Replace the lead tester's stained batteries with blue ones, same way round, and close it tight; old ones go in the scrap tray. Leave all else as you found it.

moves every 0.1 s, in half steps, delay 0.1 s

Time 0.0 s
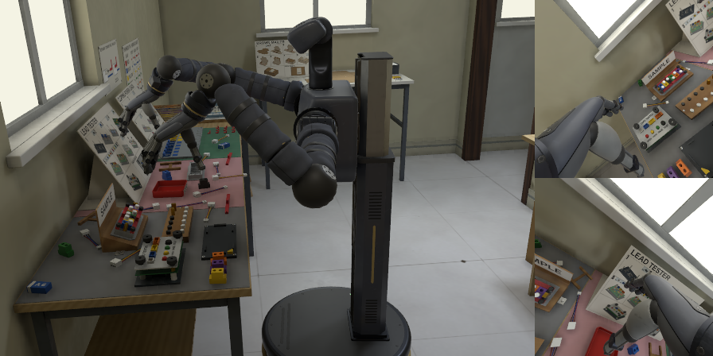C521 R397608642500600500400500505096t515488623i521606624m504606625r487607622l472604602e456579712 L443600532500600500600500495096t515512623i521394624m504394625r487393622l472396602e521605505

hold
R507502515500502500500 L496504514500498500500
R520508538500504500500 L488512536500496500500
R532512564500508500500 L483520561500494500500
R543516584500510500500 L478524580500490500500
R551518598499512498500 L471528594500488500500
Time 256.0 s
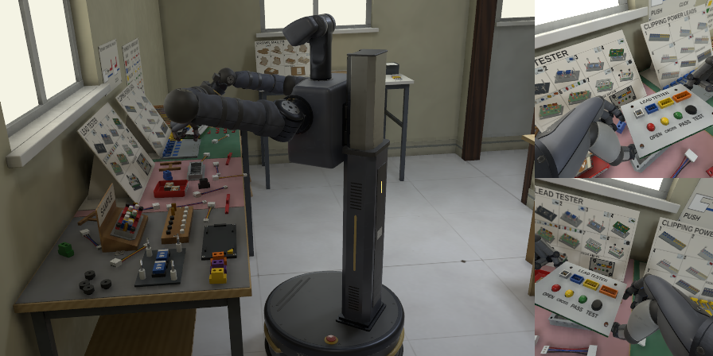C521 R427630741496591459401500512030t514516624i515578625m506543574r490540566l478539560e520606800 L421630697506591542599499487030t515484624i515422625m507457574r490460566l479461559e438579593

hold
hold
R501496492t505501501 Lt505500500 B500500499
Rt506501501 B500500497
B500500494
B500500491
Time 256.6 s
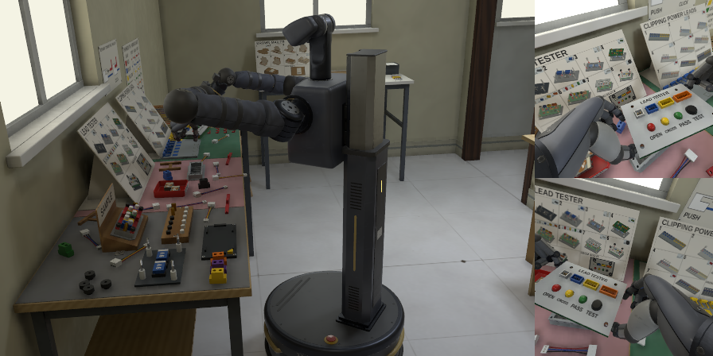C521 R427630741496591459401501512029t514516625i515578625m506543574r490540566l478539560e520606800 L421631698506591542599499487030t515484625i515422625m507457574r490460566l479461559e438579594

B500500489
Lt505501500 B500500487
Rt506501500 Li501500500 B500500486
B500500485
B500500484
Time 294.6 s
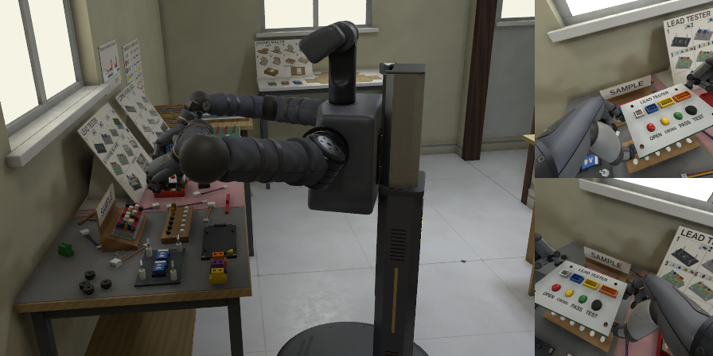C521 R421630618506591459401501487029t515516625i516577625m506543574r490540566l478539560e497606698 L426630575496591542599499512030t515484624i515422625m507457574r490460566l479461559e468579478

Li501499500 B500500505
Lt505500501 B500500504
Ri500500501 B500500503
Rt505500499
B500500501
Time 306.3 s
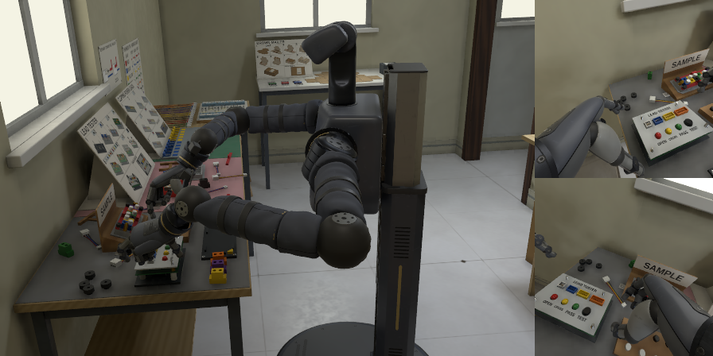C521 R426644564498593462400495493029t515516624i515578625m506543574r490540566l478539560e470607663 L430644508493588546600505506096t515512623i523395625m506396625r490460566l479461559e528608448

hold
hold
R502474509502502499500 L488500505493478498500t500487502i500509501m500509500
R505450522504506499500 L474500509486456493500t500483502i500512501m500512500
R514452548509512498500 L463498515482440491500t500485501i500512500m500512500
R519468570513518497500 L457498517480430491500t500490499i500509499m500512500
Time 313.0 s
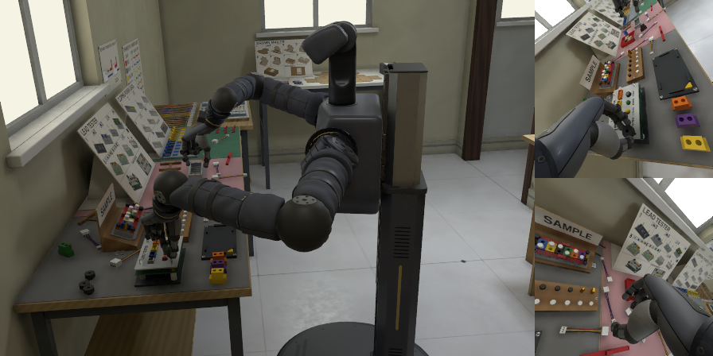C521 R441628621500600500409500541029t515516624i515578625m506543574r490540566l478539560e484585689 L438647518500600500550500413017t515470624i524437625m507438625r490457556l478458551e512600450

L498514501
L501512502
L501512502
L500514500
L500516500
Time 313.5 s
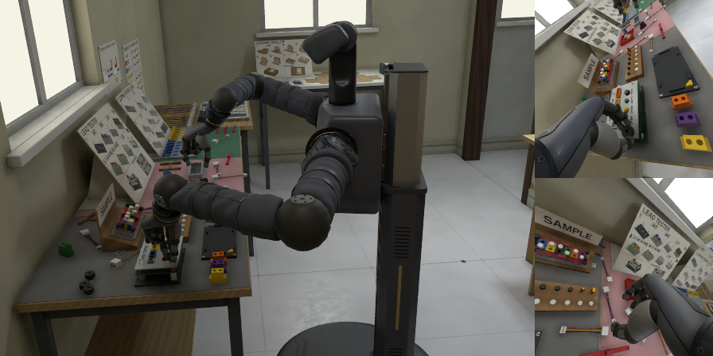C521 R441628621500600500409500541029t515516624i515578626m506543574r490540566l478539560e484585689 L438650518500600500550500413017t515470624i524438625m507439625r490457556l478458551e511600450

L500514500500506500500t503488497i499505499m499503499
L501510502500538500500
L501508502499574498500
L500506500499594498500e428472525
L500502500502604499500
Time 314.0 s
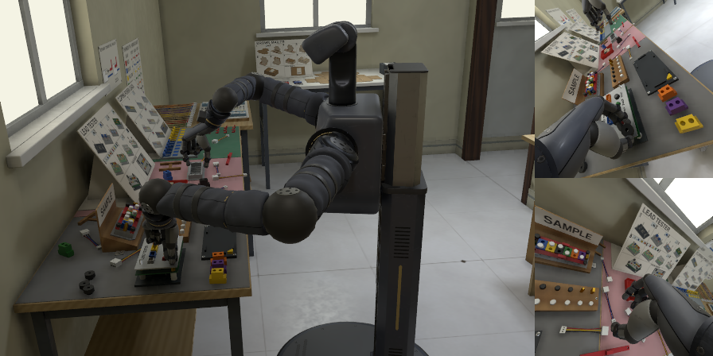C521 R441628621500600500409500541029t515516624i515578625m506543574r490540566l478539560e484585689 L437652518500600499515499401016t516469624i524436626m506439625r490457556l478458551e506597452

L502498499502610499500t501490498i499508498
L502498499500612500500
L503498500500610500500
L503500500500610500500e426480558
L502500499500610500500e434474559
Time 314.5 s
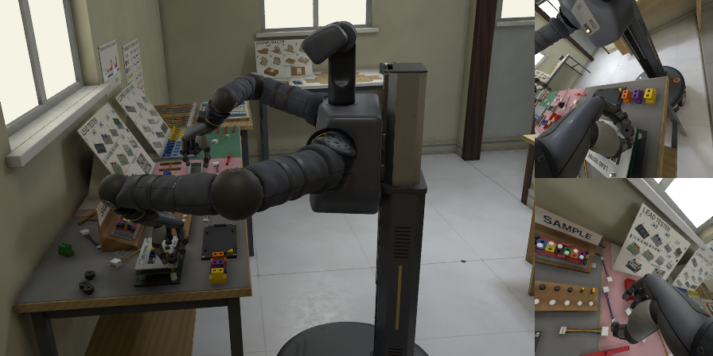C521 R441628621500600500409500541029t515516624i515578626m506543574r490540566l478539560e484585689 L437652519500600501422500437017t514469624i524437626m505439625r490457556l478458551e483591464

L502500499497610500500
L502500499497610500500
L502500499500610500500e469486538
L503500497500610500500
L502500499498610501500t503489497i499506498m501502500e489474522
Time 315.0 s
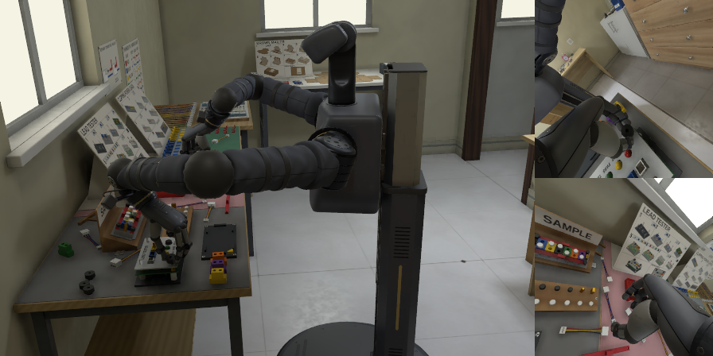C521 R441629621500600500409500541029t515516624i515578626m506543574r490540566l478539560e484585689 L438652519500600501407500536017t514470625i524438626m505440625r490457556l478458551e470586477

L500500497497610500500
L500500497500610500500e507480499
L500500497500610500500
L500500497500610500500
L499500498500608500500
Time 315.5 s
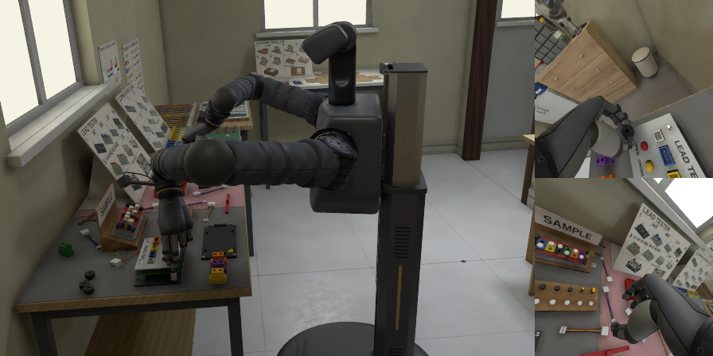C521 R441628621500600500409500541029t515516624i515578626m506543574r490540566l478539560e484585689 L438651519500600500485500599017t515471625i523438625m506440625r490457556l478458551e470581479

L499500498501608502500e552500447
L500500500501610502500
L500502500501610502500
L500502500503610500500t502487496i499505498e600560420
L500500500503608500500
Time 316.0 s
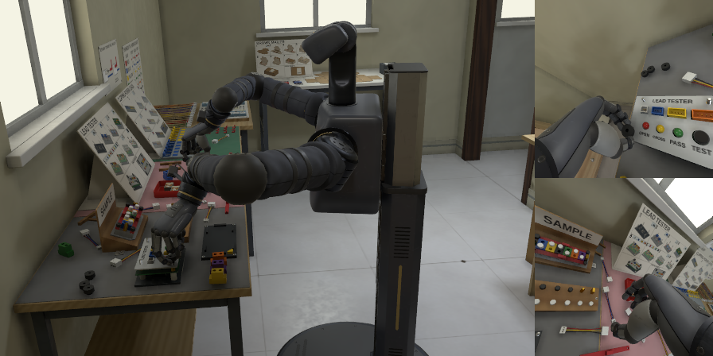C521 R441628621500600500409500541029t515516624i515578626m506543574r490540566l478539560e484585689 L438652519501600500577500563017t516470624i524437625m507440626r490457556l478458551e485584464

L502498499501602502500
L500498500503596503500t501490497i499507498m499503498
L498498501504584502500
L497498500504550502500
hold
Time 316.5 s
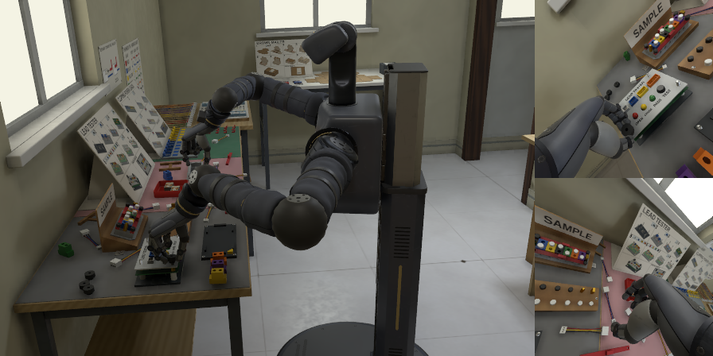C521 R441628621500600500409500541029t515516624i515578626m506543574r490540566l478539560e484585689 L438652518500600499598499482016t516469624i524436625m506439625r490457556l478458551e510600450

hold
hold
L500498500
Lt500493498i499506498m500502499
Lt500498500i500502500m500501500
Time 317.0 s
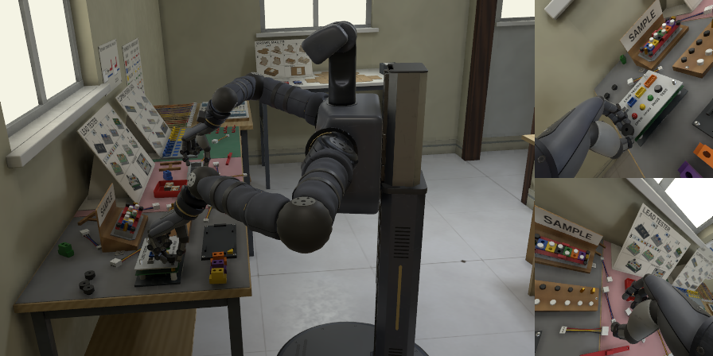C521 R441628621500600500409500541029t515516624i515578626m506543574r490540566l478539560e484585689 L438652518500600500598500479016t516469624i524436625m506439625r490457556l478458551e512601450

L501500502500498500500t500501500i500499500m500499500
Lt500502500i500497500m500497500
L500500500500490500500t500503500i500496500m500496500
L500498500500456500500t500503500i500496500m500496500
L500496500499424498500i500498500m500496500r500501501l500501501
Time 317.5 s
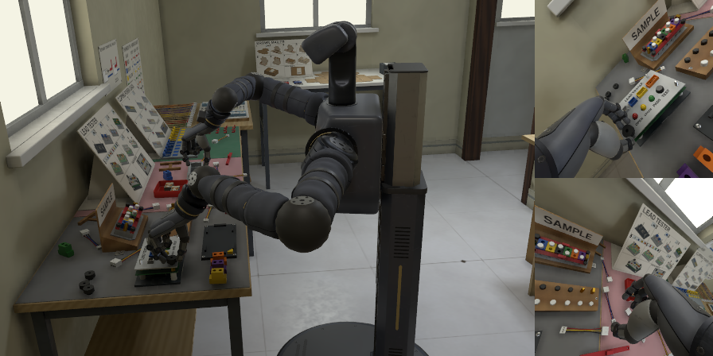C521 R441628621500600500409500541029t515516624i515578626m506543574r490540566l478539560e484585689 L438652518500600500599500487023t515472624i524432626m506436625r490457556l478458551e512601450

L498496501499406498500m500497500r500500503e409462534
L498498501500394500500t500501500r500501505l501502505
L500498503498390501500t500501500r500501503l501501503e385454565
L500498500497388500500m501499500r500502506l501501506
L500498500499388498500e410464576
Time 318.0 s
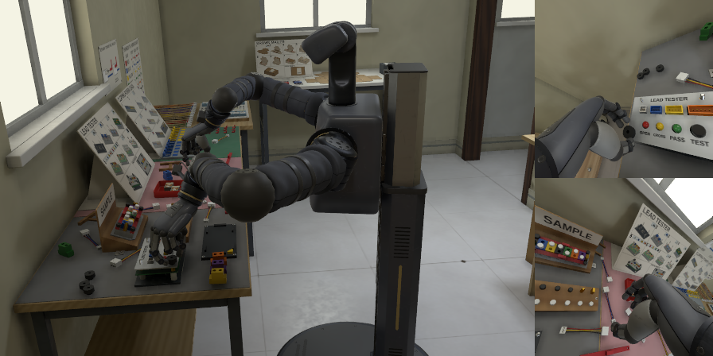C521 R441628621500600500409500541029t515516624i515578625m506543574r490540566l478539560e484585689 L438651518500600501569500572027t515474624i524431626m506432625r490458560l478460555e488591460

L501500502499390498500r500501504l500501504e429458571
L500498500499390498500r500500502e445452568
L500498500499388498500t500501500e459466557
L500498500499388498500r500500501
L500500500499390498500
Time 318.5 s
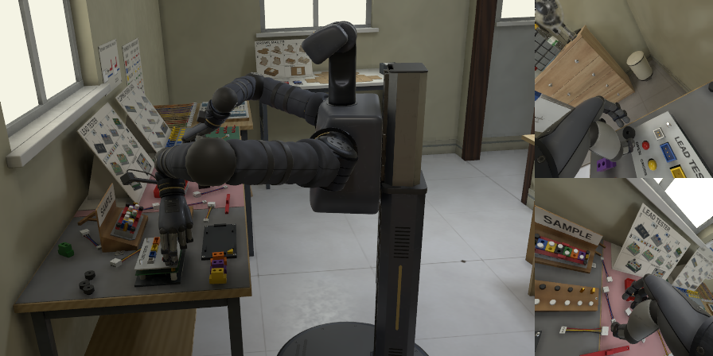C521 R441628621500600500409500541029t515516624i515578626m506543574r490540566l478539560e484585689 L438651518499600500482500598028t515474624i524431626m507431625r490460566l478461559e471581478

L500500500502390499500e491510508
L500500500502390499500
L500500500500390500500
L502500499500392500500
L500500497500392500500
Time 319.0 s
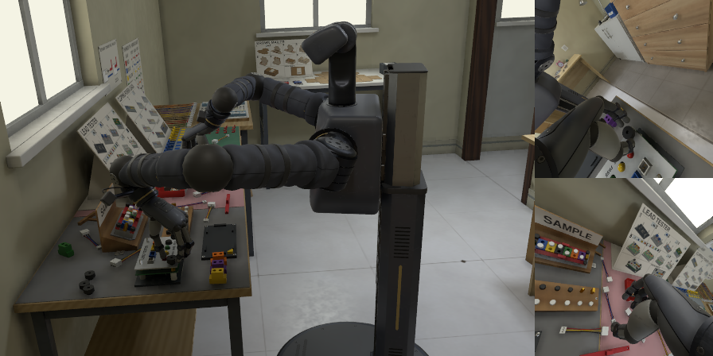C521 R441628621500600500409500541029t515516624i515578625m506543574r490540566l478539560e484585689 L438651519500600500403500523029t515475624i524431626m507431625r490460566l478461559e469584479

L500500497500390500500
L500500500501390502500
L500500500501390502500
L502500499500390500500e577512439
L502498499500392500500
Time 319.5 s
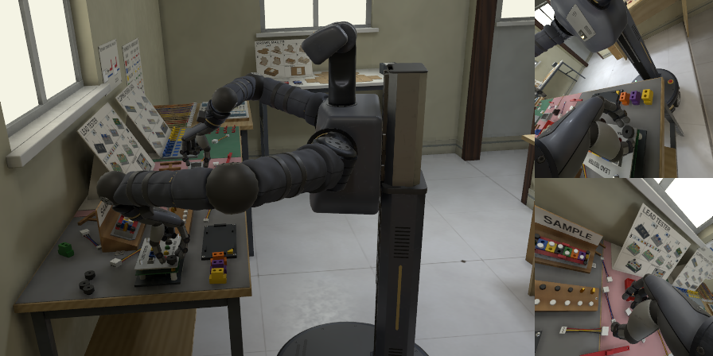C521 R441628621500600500409500541029t515516624i515578625m506543574r490540566l478539560e484585689 L437651518501600499431500428029t515475624i524431626m507431625r490460566l478461559e481589466

L503500500500392503500
L503502500500390503500t500499500i500502500m500502500
L500502500501396502500t500496500i500506500m500505500
L500502500501404502500m500505500
L501502502500422503500t500496500i500506500m500505500
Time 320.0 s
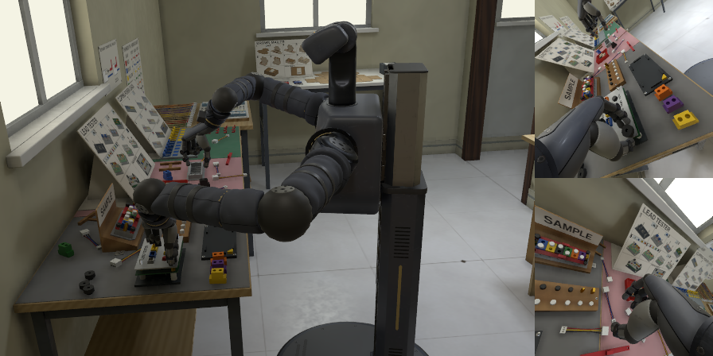C521 R441628621500600500409500541029t515516624i515578626m506543574r490540566l478539560e484585689 L438651518501600500524500403024t515473624i524435626m507434626r490460566l478461559e504596452

L501500502500460503500t500497500i500500499m500500499
Lt500497500
Lt500500499i499503499m500503499
L500500500500516500500t500496499i499507499m499505499r500500499l501500499
L502500499500552500500t500492498i499509499m499507499r500500497l501500497
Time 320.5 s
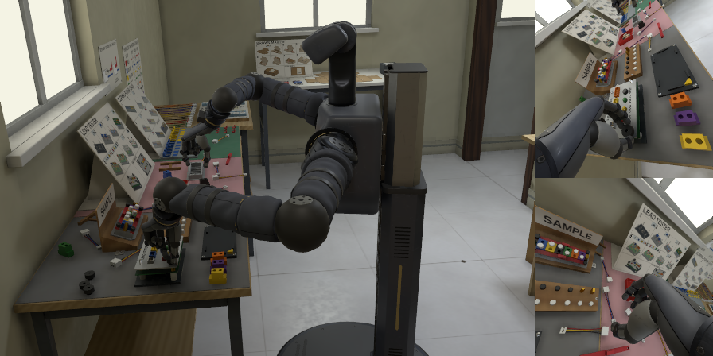C521 R441628621500600500409500541029t515516624i515578626m506543574r490540566l478539560e484585689 L438651518500600500548500412020t515470624i524435625m507435625r490460566l478461559e511601450

L500502497500582500500t501490498i499509498m500506498
L502502499500598500500m500506498r500500497l501500497
L502502499500608500500t500492498r500500497l501499497
L502502499499612498500
L502500499499610498500r500500497l500500498
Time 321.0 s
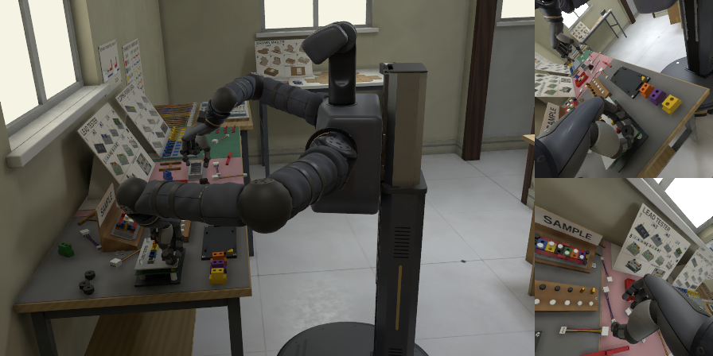C521 R441628621500600500409500541029t515516624i515578626m506543574r490540566l478539560e484585689 L438651518499600500467500406016t515468624i525438626m506437625r490460561l479461555e496594456

L502502499499610498500t501494498i498506498l500500498
L502502499500610500500t501495499i499505499m500504499r500499497
L502500499500610500500i499504499e438484556
L502500499499610498500t502493498m501504498l500499499
L500500500499610498500t502493498i499503499m501503498r499499499
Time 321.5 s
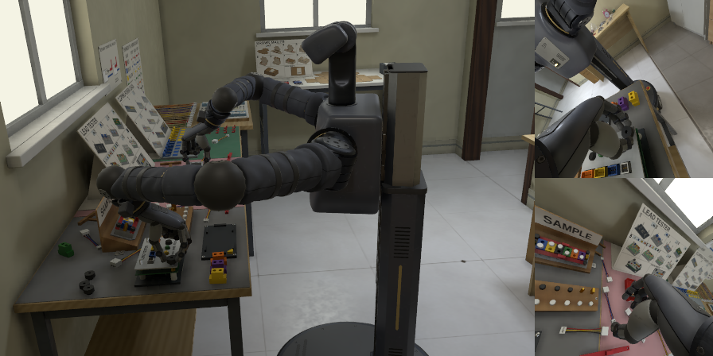C521 R441628621500600500409500541029t515516624i515578625m506543574r490540566l478539560e484585689 L438651518499600501404500471017t514470624i524439625m506438625r490459558l479460553e475590471

L500500500500610500500l500499499e470476540
L502500499500610500500r500499499l500499499e483462532
L502500499498610501500m500503499r500499499
L502500499500610500500t501491498e499474511
L502500499500608500500t500490497i499504499r500499499
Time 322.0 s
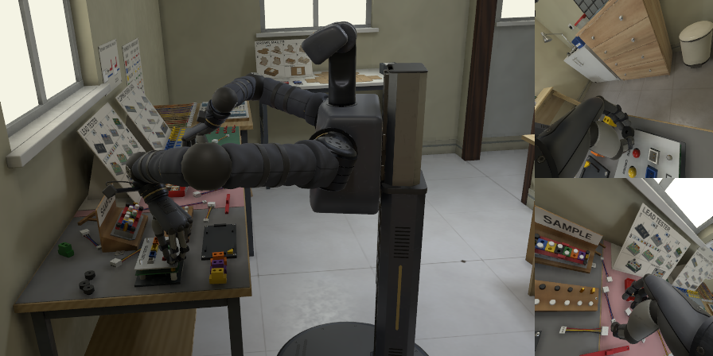C521 R441628621500600500409500541029t515516624i515578626m506543574r490540566l478539560e484585689 L438651519500600500435500576018t516471624i524439625m506438625r490458557l478459551e468584480

L502500499500608500500t499488497m500504499
L502500499500610500500e530490470
L502502499500610500500t499490498
L502502499500608500500
L502502499500608500500t498489497
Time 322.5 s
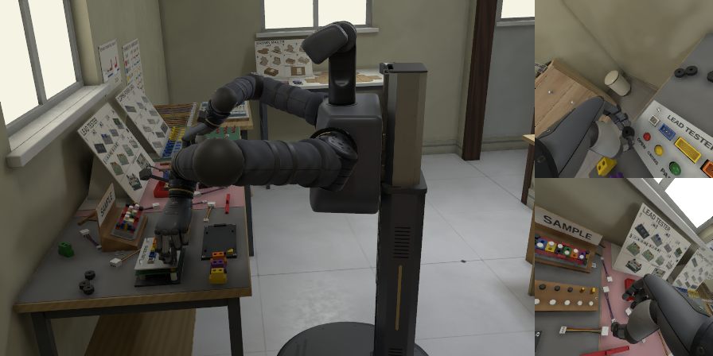C521 R441628621500600500409500541029t515516624i515578626m506543574r490540566l478539560e484585689 L437651519500600500533500595017t516471624i523439625m506438625r490457556l478459551e475580474

L502502499500610500500
L502502499502608499500
L503502497502606499500
L503500497503600500500
L500502497503594500500
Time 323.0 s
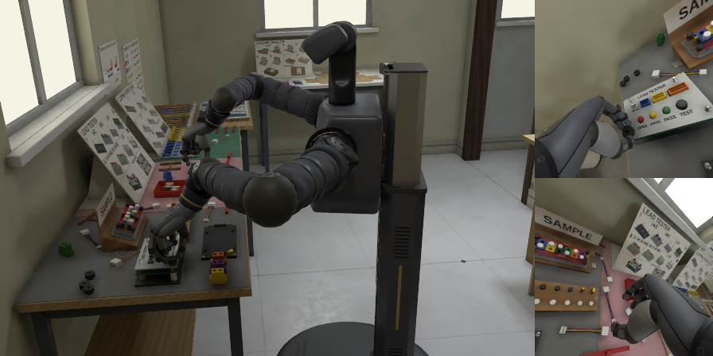C521 R441628621500600500409500541029t515516624i515578625m506543574r490540566l478539560e484585689 L438651519501600499598499522017t516469624i524438626m506437625r490457556l478459551e498591455

L500500497503574503500t498495499i500504499m500503499
Lt500499500i500501500m500501500
L499502496503506500500t500502500i500499500m500499500
Lt500503500i499498500m500498500
Lt499504500i499496500m500496500
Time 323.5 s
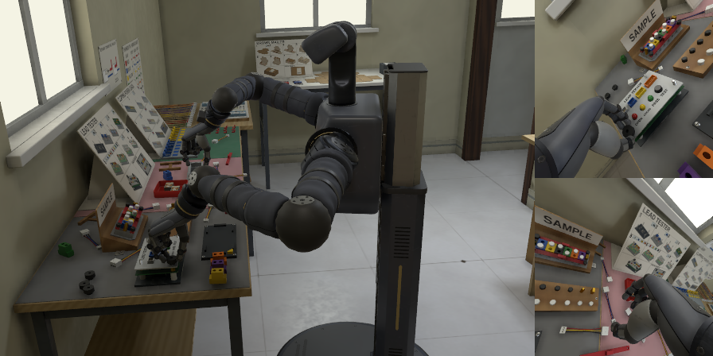C521 R441628621500600500409500541029t515516624i515578626m506543574r490540566l478539560e484585689 L438651518500600499598500480020t517471624i524436626m506436626r490457556l478459551e512601450

L500500500
Lt500501500
Li500498500r500500501l500500501
L500498500500482500500t499500500m500499500r500503503l500500503
L500498500500446500500t499501500i500499499r500502506l500501503
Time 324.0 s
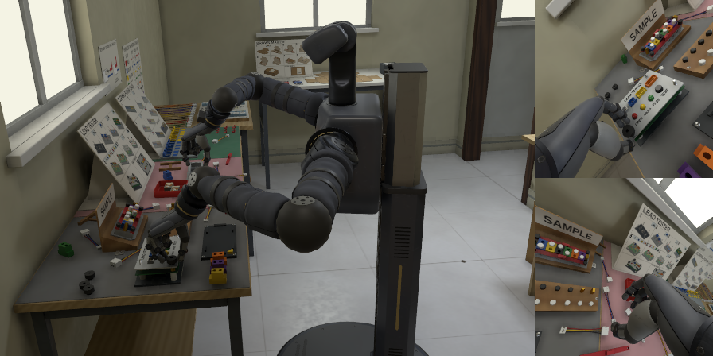C521 R441628621500600500409500541029t515516624i515578625m506543574r490540566l478539560e484585689 L438652518500600500598500483027t516474624i523432626m506432626r490457557l478459551e512601450

L501498502500418500500r500500504l501502505
L500498503500402500500r500500503l500501503e401452543
L498496501499394498500r500500502l500500503
L498498501499390498500r500500502l500500502
L498498501499388498500r500500502
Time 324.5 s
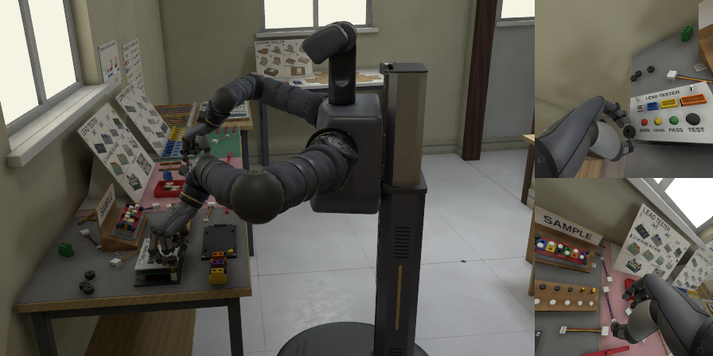C521 R441628621500600500409500541029t515516624i515578626m506543574r490540566l478539560e484585689 L438651518500600501579499561028t515475624i523432625m506432626r490459563l478460557e492591458

L501500502499388498500r500500502l500500501e416472571
L501500502499390498500r500500502l501500501e435460569
L500498500497390500500r500500502e450462562
L500498500499388498500r500501501e462470554
L500500500499388498500l500501501
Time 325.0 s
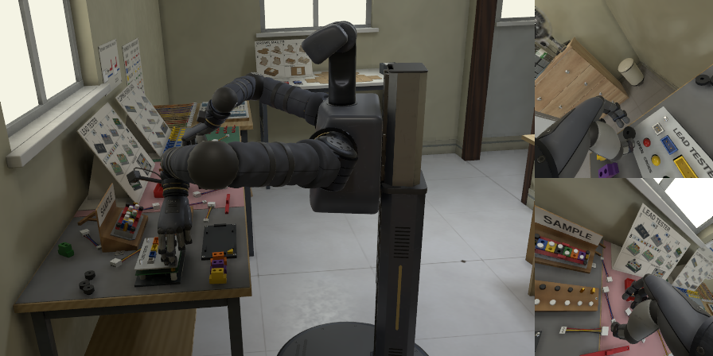C521 R441628621500600500409500541029t515516624i515578625m506543574r490540566l478539560e484585689 L438651518500600500486500599028t515475624i523432625m506432626r490459566l479460559e472582476

L500498500500390500500
L500500500502390499500e496510501
L499500498502390499500
L500500500500392500500
L502500499500392500500
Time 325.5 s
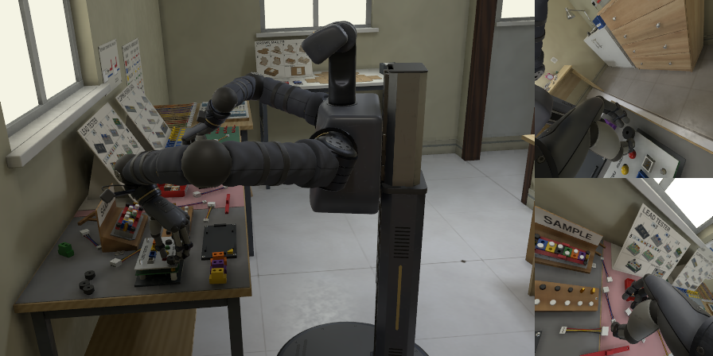C521 R441628621500600500409500541029t515516624i515578625m506543574r490540566l478539560e484585689 L438651519500600500407500537028t515475624i523432625m506432626r490460566l479461560e468582480

L500500497500390500500
L499500498500390500500
L500500500500390500500
L502500499501390502500
L502500499500392503500
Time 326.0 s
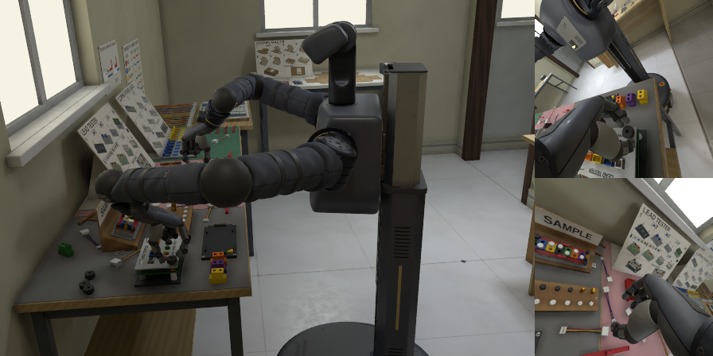C521 R441628621500600500409500541029t515516624i515578626m506543574r490540566l478539560e484585689 L437651519501600499421500438028t515475624i523432625m506432626r490460566l479461560e478587469

L502500499500392503500e587520442
L503500500501390502500
L501500502501392502500t500496500i500503500m500505499
L501502502500398503500i500504500m500506499
L503504500500406503500t500496500i500504500m500505500
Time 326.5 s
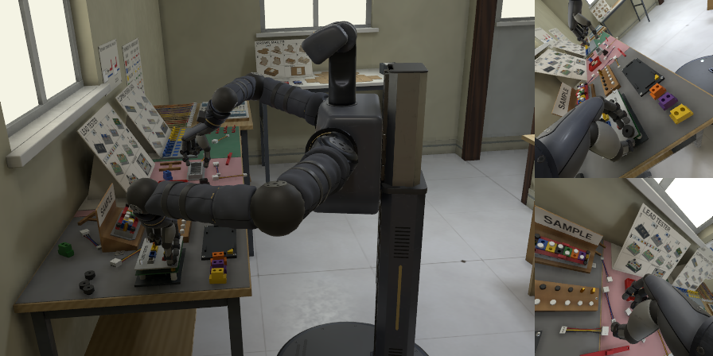C521 R441628621500600500409500541029t515516624i515578625m506543574r490540566l478539560e484585689 L437651518501600500512499401024t515473624i523433625m506434625r490460566l479461560e501594454

L501502502501434502500t500496500i500504500m500499500
L500500500501472502500i500499500m500499500
Lt500498499i500501500m500503499
L500500500498502501500t500494498i500503499m499506498r500499498l500499498
L500500500498526501500t500496499m500505499r500500497l501500497
